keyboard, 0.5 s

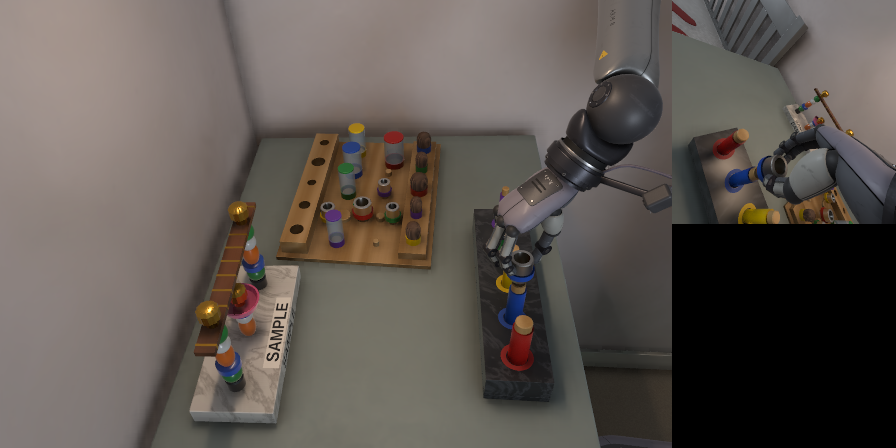R 169 528 476, 0 100 0, -96 0 -26, 22, tips 12 22 104, 20 56 105, 5 56 105, -8 36 47. Base. Camera 687, -7 68 73, 99 10 0

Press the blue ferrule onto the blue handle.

> d1 f15 i1 x15 thumb 0 1 0 index 0 -2 0 middle 0 -1 0
